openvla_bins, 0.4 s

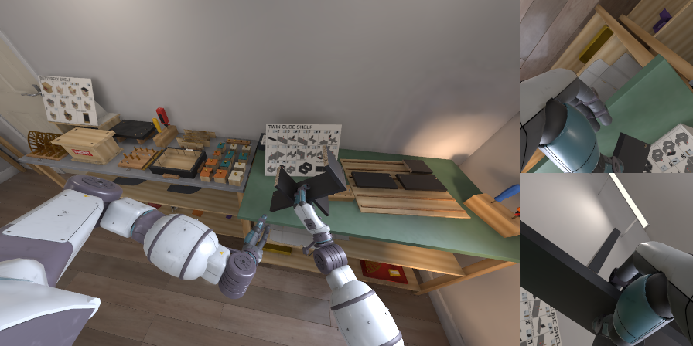R 190 76 709, 22 -70 69, -70 -60 -39, 8, tips 24 42 153, 32 71 154, 6 70 154. L 15 203 690, 41 -65 64, -2 -71 -70, 50, tips 21 -23 154, 30 -93 154, 6 -94 154. Base. Camera 755, 0 -71 -71

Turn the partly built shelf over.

125 125 126 115 168 90 0 128 128 128 128 128 128 128 128 128 128 128 128 128 128 128 108 128 128 128 128 128 128 128 128 128 128 128 128
